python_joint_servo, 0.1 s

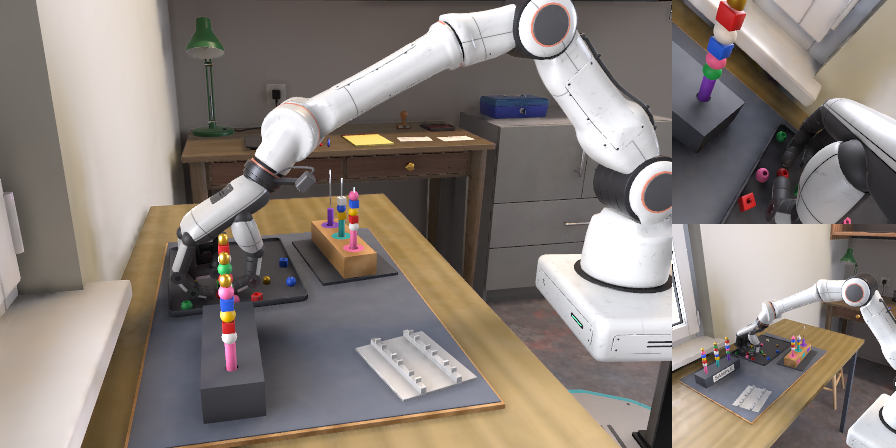R joints -9 34 83 4 31 -26, 792 154 16, 0 0 -100, 95 30 0, 6, tips 24 47 154, 25 87 157, 9 62 105, -14 57 94, -30 56 84. Torso joints 329. Base. Camera 623 981 427, -2 -94 -33, -100 2 0
arm.servo_j([-0.152, 0.601, 1.441, 0.067, 0.536, -0.446])
arm.gripper.move(0.006)
arm.move_thumb(0.024, 0.047, 0.154)
arm.move_index(0.025, 0.087, 0.157)
arm.move_middle(0.009, 0.062, 0.105)
arm.move_ring(-0.014, 0.057, 0.094)
arm.move_little(-0.030, 0.056, 0.084)
torso.move(0.329)
base.move(0.000, 0.000, 0.000)

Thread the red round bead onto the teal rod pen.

arm.servo_j([-0.152, 0.601, 1.442, 0.067, 0.535, -0.445])
arm.gripper.move(0.005)
arm.move_thumb(0.024, 0.049, 0.155)
arm.move_index(0.025, 0.084, 0.157)
arm.move_little(-0.030, 0.056, 0.083)
